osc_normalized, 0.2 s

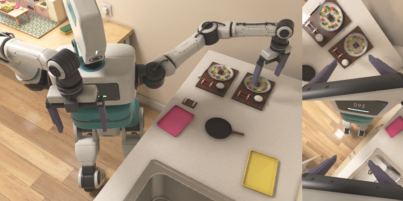R 373 5 278, 0 0 -100, 0 100 0, 128. L -22 756 111, 0 0 -100, -44 90 0, 128. Base. Camera 929 210 991, -68 1 -73, 2 100 0

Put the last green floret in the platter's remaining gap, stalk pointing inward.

[0.000, 0.000, 0.000, 0.000, 0.000, 0.000, -1.00, 0.099, 0.018, 0.075, 0.000, 0.000, 0.000, -1.00, 0.000, 0.000, 0.000]
